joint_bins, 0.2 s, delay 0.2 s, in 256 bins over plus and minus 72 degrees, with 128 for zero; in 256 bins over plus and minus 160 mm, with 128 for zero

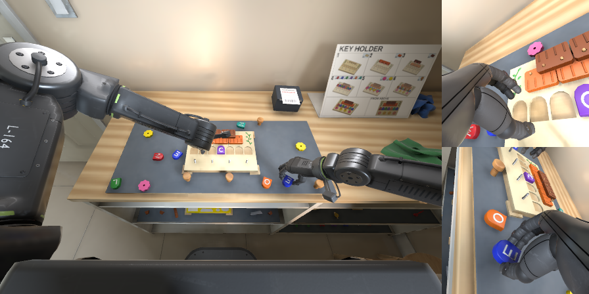R joints 88 81 -120 131 65 -30 5, 368 -231 45, -1 0 -100, 62 78 -1, 25, tips 13 21 104, 20 58 105, 5 58 105, -8 34 48, -18 35 43. L joints 101 19 -127 111 54 -76 130, 495 80 64, 1 -1 -100, -90 -44 0, 45, tips 13 -11 105, 20 -68 105, 5 -68 106, -8 -34 55, -18 -33 50. Torso joints 725. Base. Head 0 54. Camera 126 -2 565, 59 0 -81, 0 -100 0

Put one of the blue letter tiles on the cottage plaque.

126 127 127 127 124 130 131 32 128 128 128 128 128 128 128 128 128 128 128 128 128 128 128 129 127 122 126 133 132 135 141 128 128 128 128 128 128 128 128 128 128 128 128 128 128 128 128 128 128 128 128 128
